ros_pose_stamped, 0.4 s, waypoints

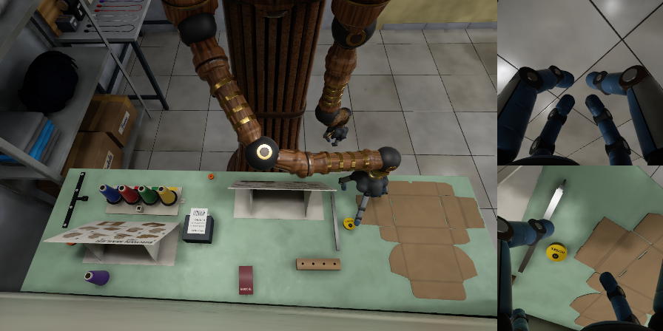R 397 386 914, 0 -1 -100, 22 98 -1, 96, tips 0 -58 179, 143 0 160, 0 57 178, -146 0 157. L -178 442 425, 0 0 -100, 0 -100 0, 30, tips 0 24 178, 25 0 179, 0 -25 179, -25 0 179. Base. Camera 840 -4 1975, -46 -7 -89, -6 100 -5
right_pose: {position: {x: 0.3971, y: 0.3855, z: 0.9142}, orientation: {x: -0.108, y: -0.994, z: 0.004, w: 0.002}}
right_gripper: {position: 0.0957}
right_thumb: {thumb_x: 0.0000, thumb_y: -0.0582, thumb_z: 0.1786}
right_index: {index_x: 0.1433, index_y: 0.0001, index_z: 0.1600}
right_middle: {middle_x: -0.0003, middle_y: 0.0571, middle_z: 0.1785}
right_ring: {ring_x: -0.1462, ring_y: -0.0003, ring_z: 0.1574}
left_pose: {position: {x: -0.1778, y: 0.4424, z: 0.4246}, orientation: {x: 1.000, y: 0.000, z: -0.001, w: 0.001}}
left_gripper: {position: 0.0295}
left_thumb: {thumb_x: 0.0000, thumb_y: 0.0244, thumb_z: 0.1784}
left_index: {index_x: 0.0246, index_y: 0.0000, index_z: 0.1787}
left_middle: {middle_x: 0.0000, middle_y: -0.0247, middle_z: 0.1788}
left_ring: {ring_x: -0.0245, ring_y: -0.0001, ring_z: 0.1787}
base: {forward: 0.0000, left: 0.0000, turn_left: 0.000}

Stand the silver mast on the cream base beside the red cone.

right_pose: {position: {x: 0.4025, y: 0.3624, z: 0.8115}, orientation: {x: -0.113, y: -0.994, z: 0.003, w: -0.001}}
right_gripper: {position: 0.0958}
right_index: {index_x: 0.1471, index_y: 0.0001, index_z: 0.1563}
right_middle: {middle_x: -0.0003, middle_y: 0.0574, middle_z: 0.1782}
right_ring: {ring_x: -0.1463, ring_y: -0.0003, ring_z: 0.1576}
left_pose: {position: {x: -0.1778, y: 0.4426, z: 0.4244}, orientation: {x: 1.000, y: 0.000, z: -0.001, w: 0.001}}
left_gripper: {position: 0.0302}
left_thumb: {thumb_x: 0.0000, thumb_y: 0.0253, thumb_z: 0.1783}
left_ring: {ring_x: -0.0246, ring_y: -0.0001, ring_z: 0.1787}
base: {forward: 0.0000, left: 0.0002, turn_left: 0.000}
